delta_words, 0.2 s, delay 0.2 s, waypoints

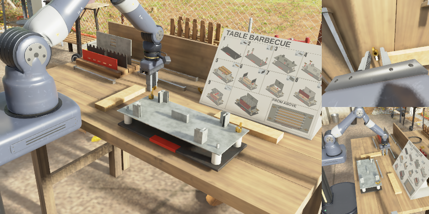R -27 566 1313, 0 100 0, -50 0 -86, 30. Base. Camera 582, 1 45 89, 100 -2 0

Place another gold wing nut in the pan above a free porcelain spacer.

R down 1 tipaway 0 close 30 B500501500
